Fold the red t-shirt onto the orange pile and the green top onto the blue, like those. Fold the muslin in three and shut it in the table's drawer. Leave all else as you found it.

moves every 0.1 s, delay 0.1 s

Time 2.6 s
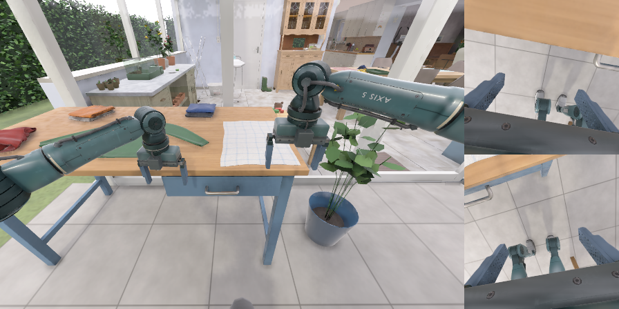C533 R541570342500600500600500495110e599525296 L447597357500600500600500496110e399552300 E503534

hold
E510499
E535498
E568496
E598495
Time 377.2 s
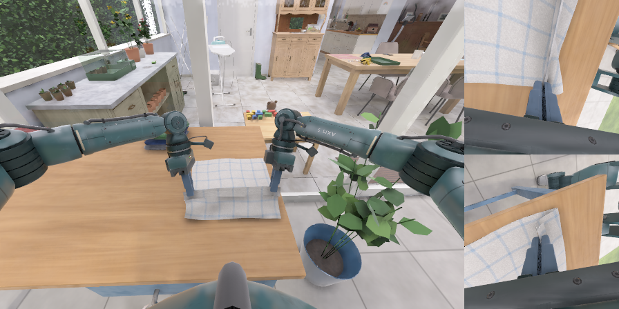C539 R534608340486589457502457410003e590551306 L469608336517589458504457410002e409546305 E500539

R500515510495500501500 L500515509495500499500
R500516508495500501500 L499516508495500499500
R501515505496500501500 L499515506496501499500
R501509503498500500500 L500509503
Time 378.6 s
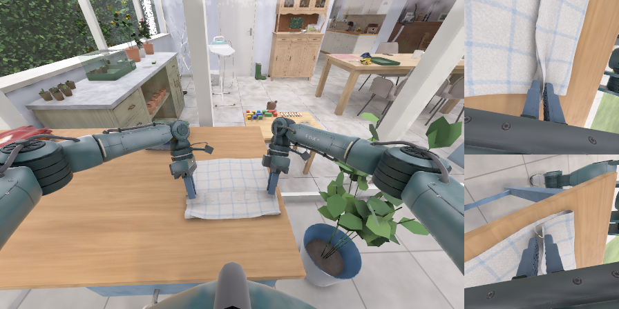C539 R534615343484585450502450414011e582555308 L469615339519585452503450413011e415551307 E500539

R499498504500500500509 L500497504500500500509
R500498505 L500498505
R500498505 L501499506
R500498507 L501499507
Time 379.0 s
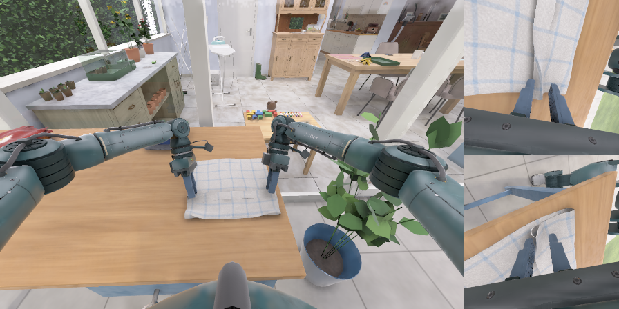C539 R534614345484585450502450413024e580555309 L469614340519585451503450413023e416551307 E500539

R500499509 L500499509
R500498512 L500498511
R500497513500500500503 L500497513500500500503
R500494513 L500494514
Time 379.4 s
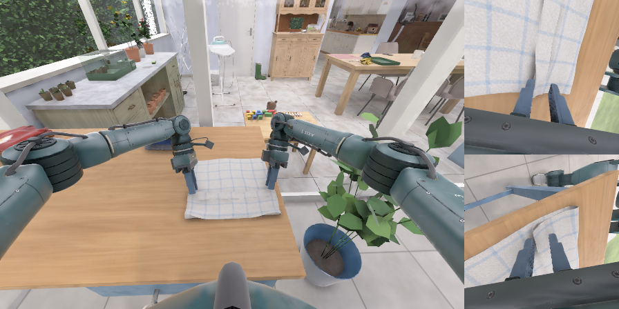C539 R534613349484585450502450414024e574554310 L469613344519585451503450413023e421551309 E500539

R500490512 L500490513
R500483511 L500483510e509489505
R500479508 L500479507e505486503
R500486504 L500485504
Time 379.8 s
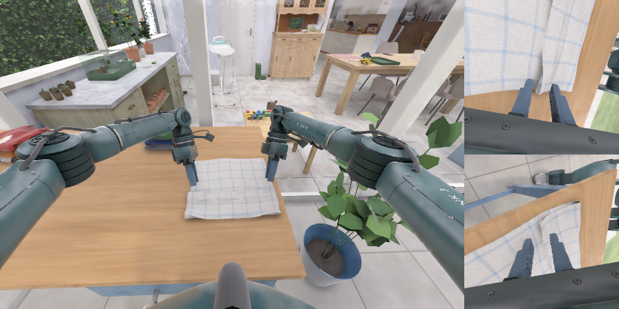C539 R534607354484585450502450414027e569550312 L469607350519585451503450413026e425546311 E500539

R500495501
hold
hold
R497504495506499499500 L503504495505500502500
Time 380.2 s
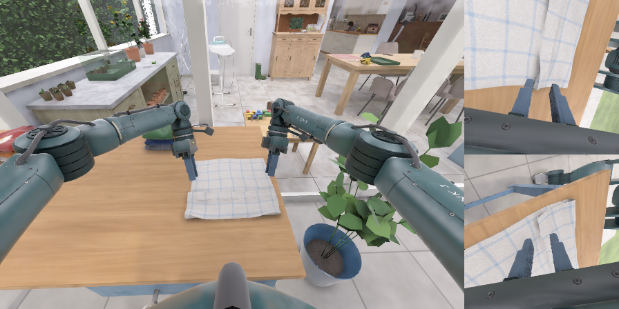C539 R534605355484585450502450414027e568550312 L469605350519585452503450413026e425546311 E500539

R495507489512499498495 L506507490511500503495
R494508485514499498500 L507508488514500504500
R493508486514499498494 L507508488514501504492
R492509486514499497500 L507509488514501504500
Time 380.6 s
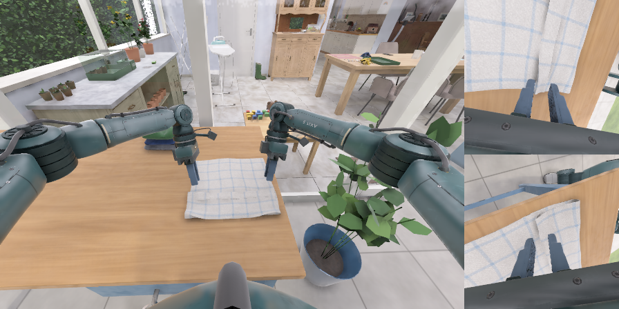C539 R532608350488593465502465406019e584550309 L471608346515593466505465407018e416544308 E500539

R493508486514499497497 L507508487514500503500
R493507485514498498500 L507508487514500503500
R493507485514498498497 L507508488514500504494e491492496
R493508486514499498500 L507508488514500504500e494490498
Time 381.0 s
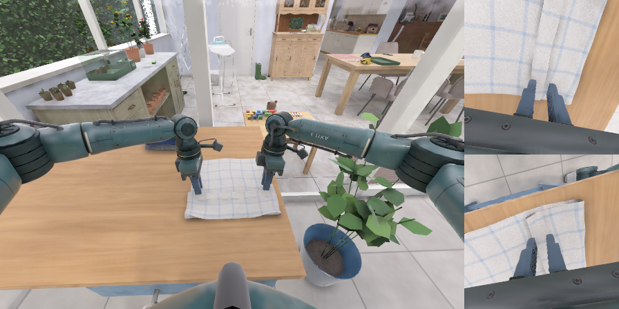C539 R529612344492599485504486401013e592549305 L475612341509599486505486401014e410542305 E500539

R493507487513499498500 L506507488513501503500e495493498
R495507491508499498500 L504507492508501502500
R498508497503499499500 L502508497
R500510500 L501509500500500500500
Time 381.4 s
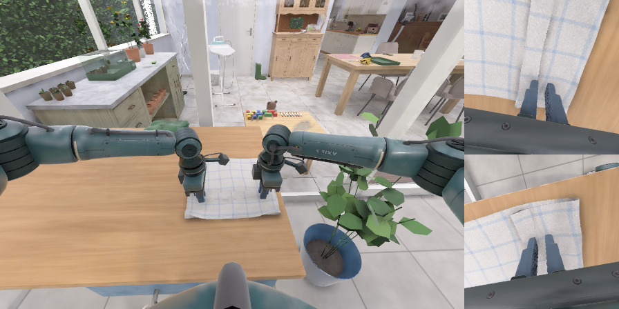C539 R527615340495600501505501400013e595550304 L477615337505600502505502400012e409540305 E500539

R500509500 L500509500
R500506500 L500507500
R500505500 L500505500
R500505500 L500504500
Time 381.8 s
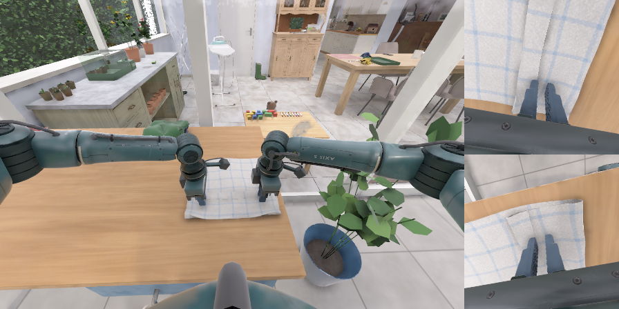C539 R527618339495600501505501400013e594551304 L477618337505600501505501400012e409542305 E500539

R500504500 L500504500
R500502500
hold
hold
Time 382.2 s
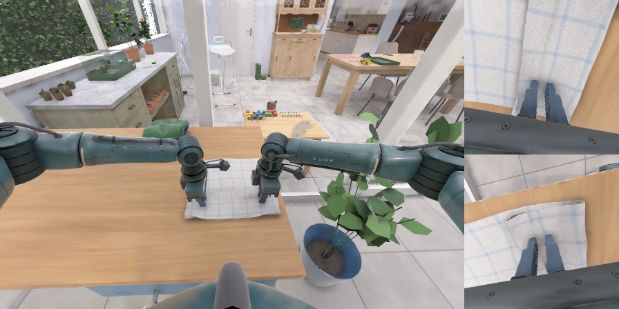C539 R527619339495600501505501400013e594552304 L477619337505600502505501400012e410542305 E500539

hold
R500501502500500500506 L500501502500500500506
R500501503500500500513 L500501503500500500513
R500501504 L500501504
R500501504500500500508 L499501504500500500509
R499501505 L499501504
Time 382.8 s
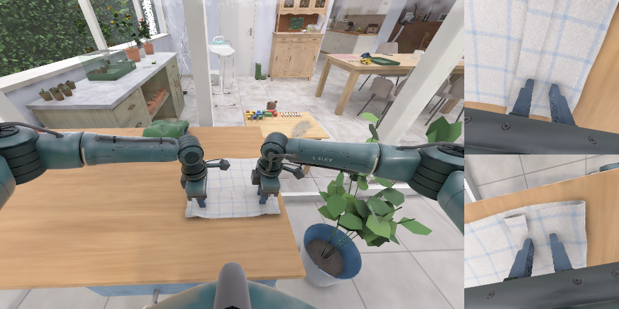C539 R527619341495600501505501400030e594552304 L477619338505600502505501400029e410543306 E500539

R499501505500500500507 L500501505500500500507
R500501505 L500501505
R501501505500500500507 L500501504500500500508
R500501505 L500501504
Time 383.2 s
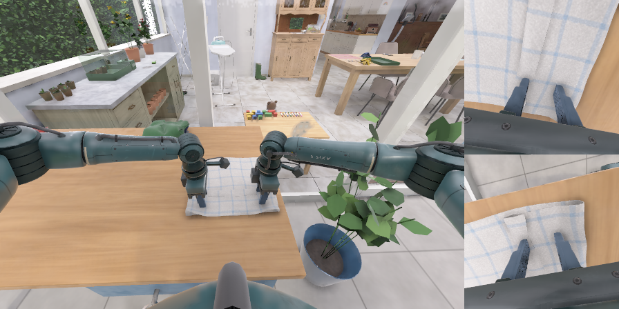C539 R526619342495600501505501400044e593552305 L477619340505600502505501400043e411543306 E500539

R500501504 L500501504
R500501503 L500501503
hold
hold
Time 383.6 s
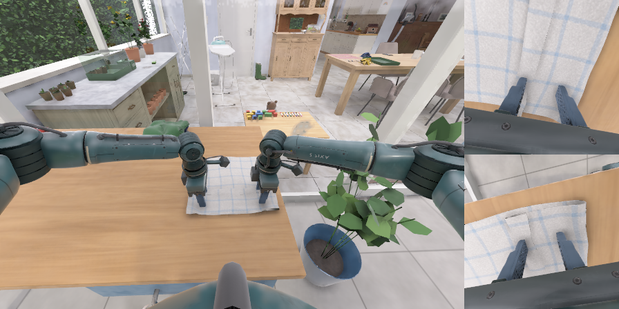C539 R526619344495600501505501400046e592552305 L477619341505600502505501400047e411543306 E500539

R500501501501500501506 L500501501500500500505
R500502502501500501512 L500502502501500500511
R500502503 L500502502
R500502503500500500508 L500502502500500500506
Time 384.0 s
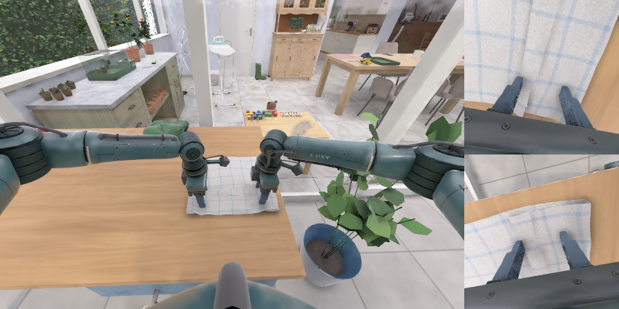C539 R526619344494600502505502400059e592552305 L477619342505600502505502400058e411543306 E500539

R500502504 L500502503
R500502504500500500506 L500502503500500500506
R500502504 L500502504
R500502503500500500506 L500502504501500500506
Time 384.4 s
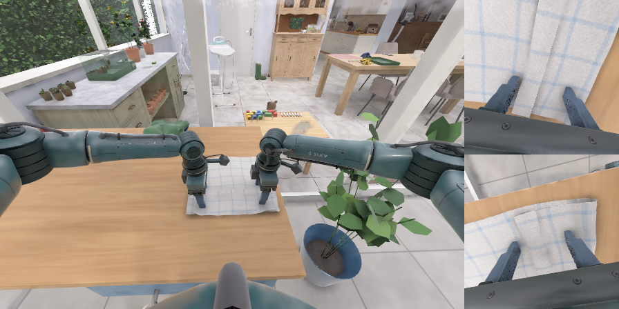C539 R526619346494600501505502400070e591552305 L477619343505600502505502400070e412543306 E500539

R500502504 L500502504
R500502504501500500506 L500502503500500500506
R500502504 L500502504
R500502503 L500502504
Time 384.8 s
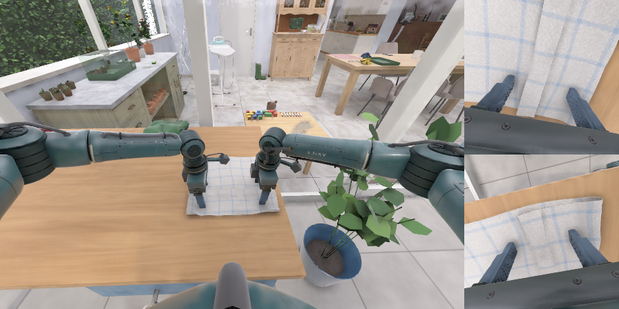C539 R526619347494600502505502400082e591552306 L477619344505600502505501400082e412543307 E500539

R501502503
hold
hold
hold
R500496501 L500496501
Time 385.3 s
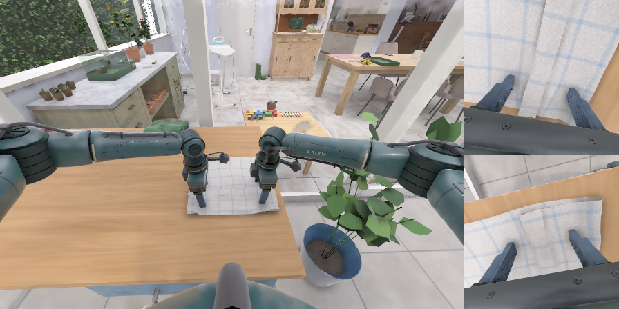C539 R526619348494600502505502400082e591552306 L477619345505600502505501400082e413544307 E500539

R501491500500500500487 L500490500501500500486
R502489496 L498488496
R504490491501500500474 L496490491501500500475
R504490489e509491497 L495491489
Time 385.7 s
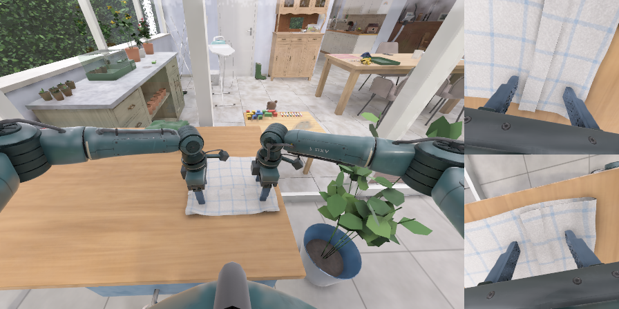C539 R527615346494600502505502400062e593550305 L476615343505600503505502400062e410541306 E500539

R505491488500500500486 L495491488500500500487e490492496
R506495487 L495494487500500499500e489494495
R506498486500500501494 L495498486500501499494e489497494
R506501486 L495501486500501499500e489500494
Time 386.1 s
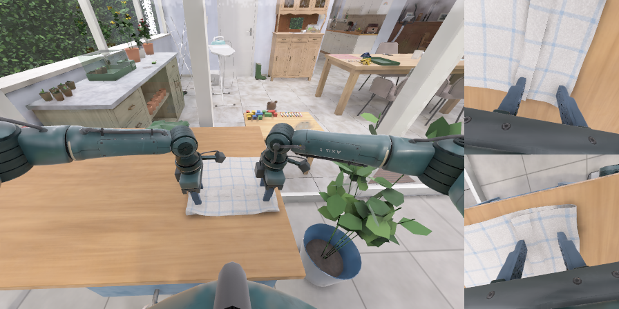C539 R529613340494600502505503400042e597548303 L474613337506600503505503400042e406540303 E500539

R506501486500500501494e507500496 L495501486500501499494e490499494
R506501485500500501500e513502492 L495501486
R507499485500500501494e513504491 L495500486500500499494
R507500485500500501500e513501491 L495500486501500498500
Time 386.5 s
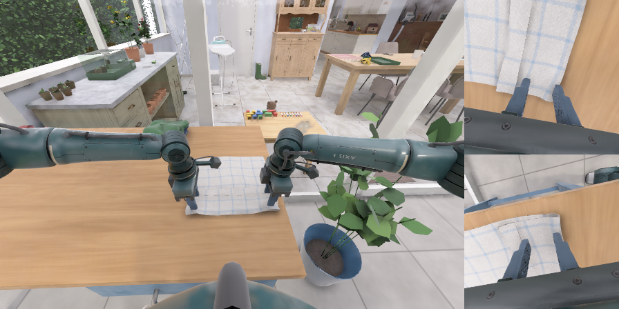C539 R532612334493600503505503400030e603548299 L472613331507600503504503400030e401538300 E500539

R506501487500500501500 L495501486
R504503492 L497503492
R501505497 L499505498
R500505500500500500500 L500505500
